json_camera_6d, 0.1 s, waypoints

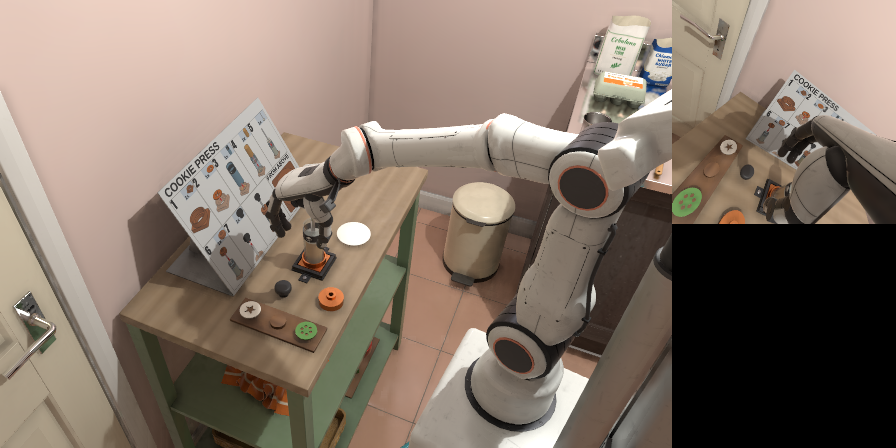R -73 21 1257, 1 72 69, -88 -33 35, 72, tips 21 19 176, 34 113 178, 9 113 178, -14 57 94, -31 55 85. Base. Camera 1057, 0 -73 -68
{"arm": {"position": [-0.073, 0.021, 1.257], "rotation": [-0.484, 0.609, -0.628, -0.875, -0.330, 0.354], "gripper": 0.072, "thumb": [0.021, 0.019, 0.176], "index": [0.034, 0.113, 0.178], "middle": [0.009, 0.113, 0.178], "ring": [-0.014, 0.057, 0.094], "little": [-0.031, 0.055, 0.085]}, "base": [0.000, 0.000, 0.000]}

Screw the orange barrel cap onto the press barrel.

{"arm": {"position": [-0.055, 0.057, 1.266], "rotation": [-0.261, 0.660, -0.705, -0.965, -0.177, 0.192], "gripper": 0.072, "thumb": [0.021, 0.019, 0.176], "index": [0.034, 0.113, 0.178], "middle": [0.009, 0.113, 0.178], "ring": [-0.014, 0.058, 0.093], "little": [-0.030, 0.055, 0.085]}, "base": [0.001, 0.000, 0.000]}
